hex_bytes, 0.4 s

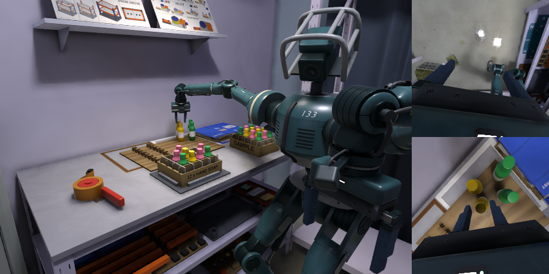R -156 367 1538, -6 95 30, 98 -1 20, 42. L 216 273 340, 0 100 0, -46 0 89, 110. Base. Camera 512, 0 29 96, 100 0 0

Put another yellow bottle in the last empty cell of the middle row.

7A97FB9037FF8167FF9EC800800800800800800000800800800
